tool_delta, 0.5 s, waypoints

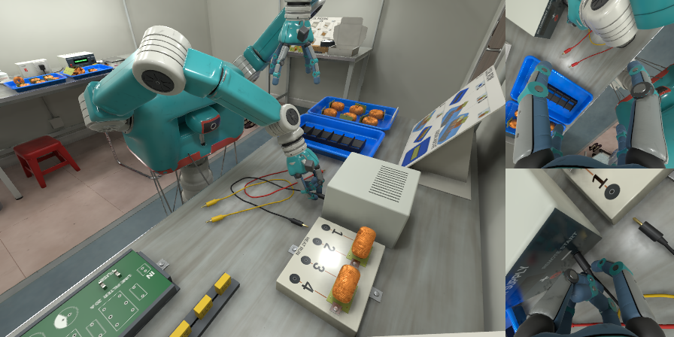R 161 433 493, 44 84 -31, -68 54 49, 0, tips 0 15 100, 12 0 123, 0 -15 77, -12 0 123. L 104 175 677, 0 100 0, -69 0 -72, 126, tips 0 73 123, 73 0 123, 0 -73 123, -73 0 123. Base. Camera 469, -1 58 82, 100 2 0

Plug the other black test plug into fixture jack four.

R565520452508497494500t500509485i500500500m500498502r500500500 L500500500500500500500
